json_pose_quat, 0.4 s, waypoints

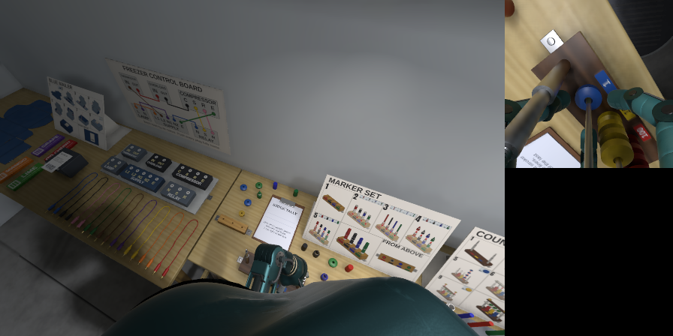R 165 -237 852, 0 0 -100, 59 81 0, 44, tips 0 -30 152, 26 15 152, -26 15 152. Base. Head -35 52. Camera 92 -43 1687, 50 -35 -79, -57 -82 0
{"arm": {"position": [0.165, -0.237, 0.852], "rotation": [0.001, -0.308, -0.951, 0.000], "gripper": 0.044, "thumb": [0.000, -0.030, 0.152], "index": [0.026, 0.015, 0.152], "middle": [-0.026, 0.015, 0.152]}, "base": [0.000, 0.000, 0.000], "head": [-0.610, 0.907]}

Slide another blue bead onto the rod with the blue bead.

{"arm": {"position": [0.173, -0.240, 0.986], "rotation": [0.003, -0.296, -0.955, 0.001], "gripper": 0.045, "thumb": [0.000, -0.031, 0.152], "index": [0.027, 0.015, 0.152]}, "head": [-0.608, 0.907]}
